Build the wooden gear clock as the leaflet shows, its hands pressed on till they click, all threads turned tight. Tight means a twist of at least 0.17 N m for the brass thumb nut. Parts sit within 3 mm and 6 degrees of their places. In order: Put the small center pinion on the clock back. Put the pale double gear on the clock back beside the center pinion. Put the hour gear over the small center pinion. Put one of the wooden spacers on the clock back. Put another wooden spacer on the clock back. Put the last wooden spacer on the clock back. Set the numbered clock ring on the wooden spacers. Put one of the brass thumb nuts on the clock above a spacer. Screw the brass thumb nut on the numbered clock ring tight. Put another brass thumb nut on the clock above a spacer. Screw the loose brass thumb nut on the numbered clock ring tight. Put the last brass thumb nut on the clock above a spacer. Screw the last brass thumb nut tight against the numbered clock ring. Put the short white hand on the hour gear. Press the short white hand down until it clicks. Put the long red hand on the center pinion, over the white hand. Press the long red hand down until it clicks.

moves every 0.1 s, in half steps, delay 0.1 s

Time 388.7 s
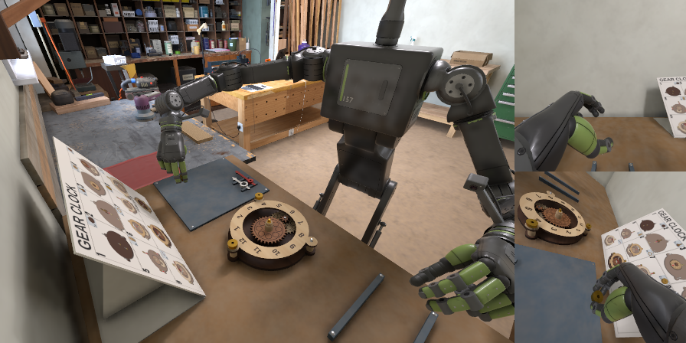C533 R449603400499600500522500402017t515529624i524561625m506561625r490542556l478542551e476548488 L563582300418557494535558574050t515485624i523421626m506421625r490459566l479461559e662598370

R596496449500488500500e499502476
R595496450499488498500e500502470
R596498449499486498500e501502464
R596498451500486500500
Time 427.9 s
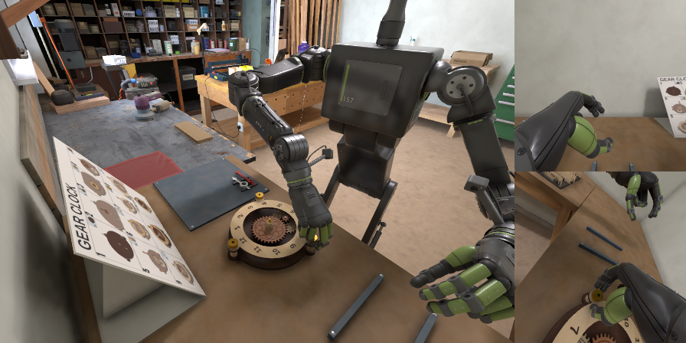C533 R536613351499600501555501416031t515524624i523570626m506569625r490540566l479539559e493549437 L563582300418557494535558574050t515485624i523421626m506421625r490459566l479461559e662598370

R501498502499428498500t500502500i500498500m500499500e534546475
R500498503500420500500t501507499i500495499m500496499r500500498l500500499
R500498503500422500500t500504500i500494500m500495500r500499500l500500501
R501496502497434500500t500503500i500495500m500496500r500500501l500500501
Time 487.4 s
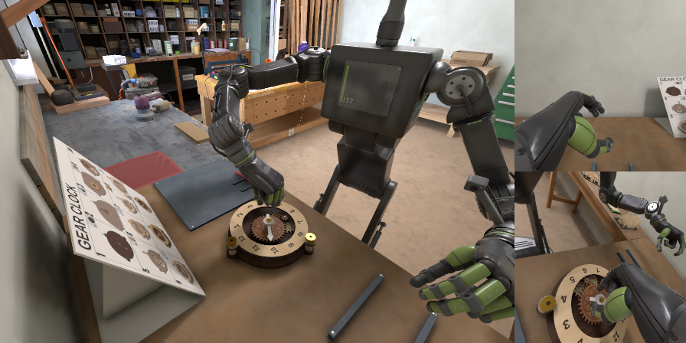C533 R509605375499600500592501461016t515526624i516568625m507545572r490540565l478539558e481545456 L563582300418557494535558574050t515485624i523421626m506421625r490459566l479461559e662598370

R492500543500538500500e477484567
R491500544500538500500m500499501l501500501
R489498543500540500500
R492498543500540500500m500499501
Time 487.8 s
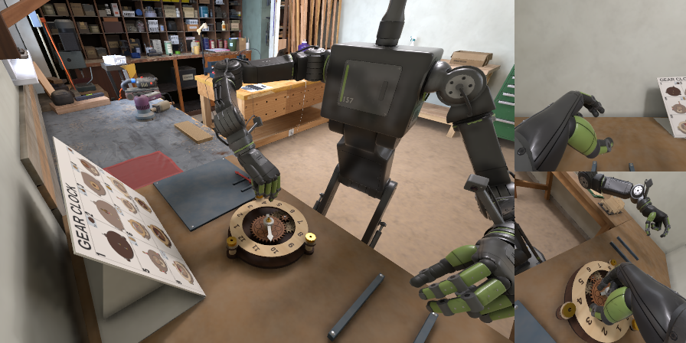C533 R507605384499600500577501436016t515525624i515569625m507544573r490540566l479539559e477541471 L563582300418557494535558574050t515485624i523421626m506421625r490459566l479461559e662598370

R492498543500538500500
R492498543500538500500
R491498542502538499500e496480552
R491498542502538499500e498478551
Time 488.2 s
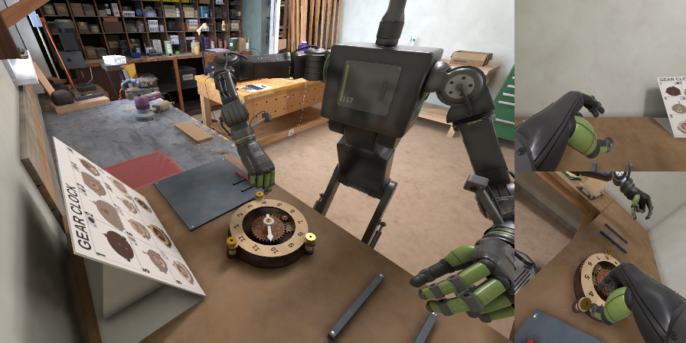C533 R505605392499600500556501417016t515525624i515569625m507543574r490540566l479539559e475538484 L563582300418557494535558574050t515485624i523421626m506421625r490459566l479461559e662598370

R491498542500538500500
R492498543500540500500
R493498540500540500500
R493500540500540500500
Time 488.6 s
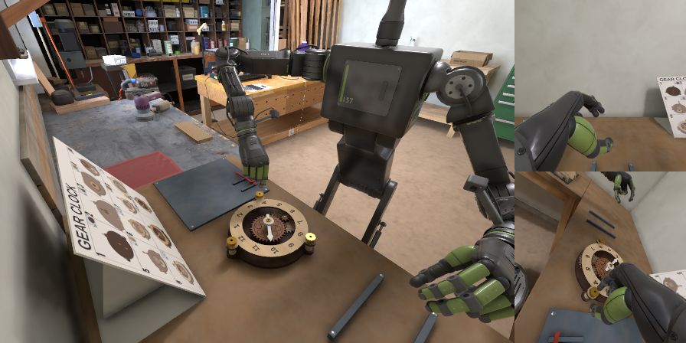C533 R503605401500600500530500405016t515525624i515569625m507543574r490540566l479539559e476535495 L563582300418557494535558574050t515485624i523421626m506421625r490459566l479461559e662598370

R491498542500538500500
R492498543500538500500
R492498543500540500500
R493500540500540500500
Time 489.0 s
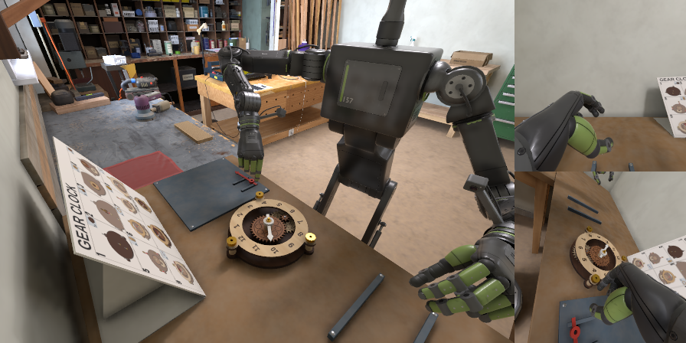C533 R501605410500600500502500400016t515525624i515569625m507543574r490540566l479539559e478537506 L563582300418557494535558574050t515485624i523421626m506421625r490459566l479461559e662598370

R493502538501538502500
R493506535503538500500
R494508529502540499500
R496514525500540500500
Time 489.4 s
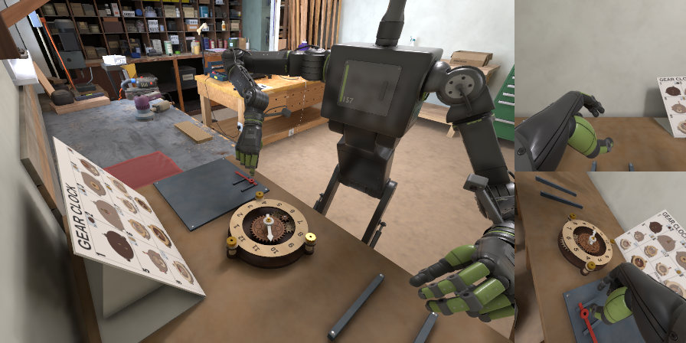C533 R499606418500600501473501404016t515525624i515569625m507543574r490540566l479539559e480539511 L563582300418557494535558574050t515485624i523421626m506421625r490459566l479461559e662598369

R497518522500538500500
R497522517500538500500
R498524514500538500500e495514479
R500526510500536500500e493514470
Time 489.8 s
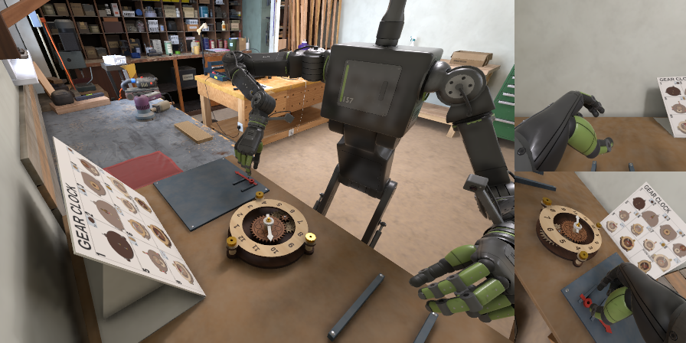C533 R498610421500600500450501413016t515525624i515569625m507543574r490540566l479539559e480542511 L563582300418557494535558574050t515485624i523421626m506421625r490459566l479461559e662598369

R500526507501534502500
R502522503501526502500
R501516502500518500500
R501508502500510500500
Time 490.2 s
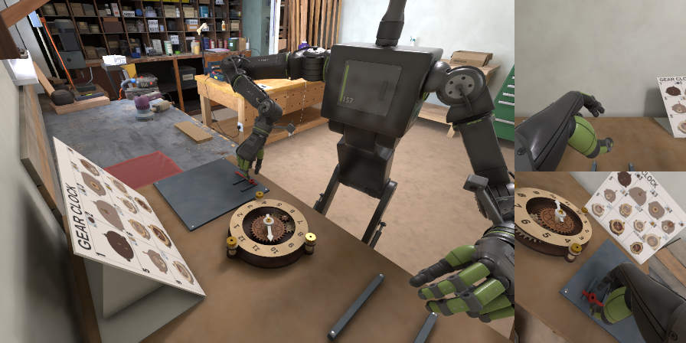C533 R498616423500600501430500429016t515525624i515569625m507543574r490540566l479539559e478546504 L563582300418557494535558574050t515485624i523421626m506421625r490459566l479461559e662598369

hold
hold
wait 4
R500500500
hold
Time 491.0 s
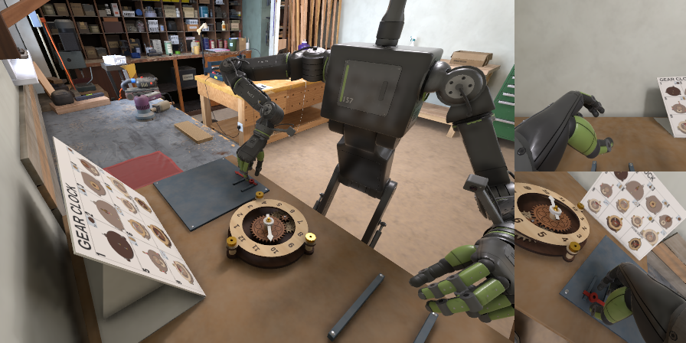C533 R498617423500600501428501431016t515525624i515569625m507543574r490540566l479539559e478547503 L563582300418557494535558574050t515485624i523421626m506421625r490459566l479461559e662598369

hold
hold
R500508500
R497516500498498501500
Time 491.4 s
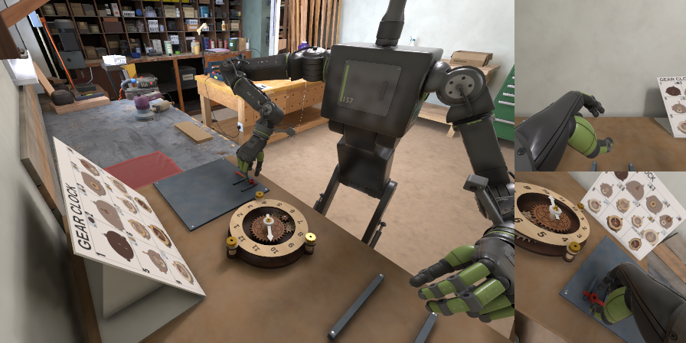C533 R498618422500600501428500431016t515525624i515569625m507543574r490540566l479539559e478547503 L563582300418557494535558574050t515485624i523421626m506421625r490459566l479461559e662598369

R498520501
R500516500
hold
R501502502
